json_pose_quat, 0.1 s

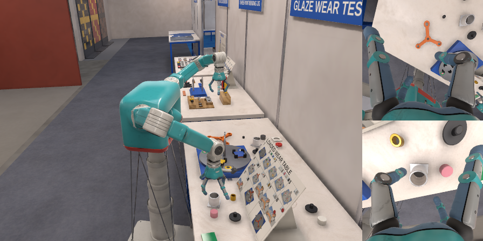R 395 -388 92, 0 0 -100, -71 -70 0, 79, tips 0 -49 123, 96 0 108, 0 44 123, -96 0 109. L 343 329 335, 0 1 -100, 100 9 0, 66, tips 0 39 119, 93 0 111, 0 -39 119, -94 0 110. Base. Camera 526 -1499 897, -22 90 -38, 98 22 -4
{"right": {"position": [0.395, -0.388, 0.092], "rotation": [0.000, -0.923, 0.385, 0.000], "gripper": 0.079, "thumb": [0.000, -0.049, 0.123], "index": [0.096, 0.000, 0.108], "middle": [0.000, 0.044, 0.123], "ring": [-0.096, 0.000, 0.109]}, "left": {"position": [0.343, 0.329, 0.335], "rotation": [0.005, -0.676, -0.737, -0.002], "gripper": 0.066, "thumb": [0.000, 0.039, 0.119], "index": [0.093, 0.000, 0.111], "middle": [0.000, -0.039, 0.119], "ring": [-0.094, 0.000, 0.110]}, "base": [0.000, 0.000, 0.000]}

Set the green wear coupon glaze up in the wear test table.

{"right": {"position": [0.396, -0.450, 0.083], "rotation": [0.001, -0.894, 0.448, 0.001], "gripper": 0.069, "thumb": [0.000, -0.042, 0.122], "index": [0.097, 0.000, 0.108], "middle": [0.000, 0.040, 0.121], "ring": [-0.097, 0.000, 0.109]}, "left": {"thumb": [0.000, 0.040, 0.119], "index": [0.096, 0.000, 0.108], "middle": [0.000, -0.040, 0.120], "ring": [-0.097, 0.000, 0.108]}}
